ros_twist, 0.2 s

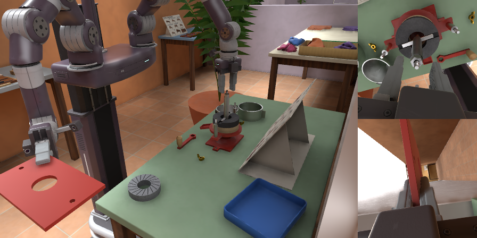R 296 -585 279, 79 -61 0, 0 -1 -100, 12. L 503 110 249, 0 0 -100, -61 -79 0, 42. Base. Camera 804 -874 622, -43 79 -44, 89 46 -4

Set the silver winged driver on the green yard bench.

right_twist: {linear: {x: 0.000, y: 0.000, z: 0.000}, angular: {x: 0.00, y: 0.00, z: 0.00}}
right_gripper: {position: 0.000}
left_twist: {linear: {x: 0.002, y: 0.002, z: -0.078}, angular: {x: 0.00, y: 0.00, z: 0.00}}
left_gripper: {position: 0.042}
cmd_vel: {linear: {x: 0.000, y: 0.000}, angular: {z: 0.00}}
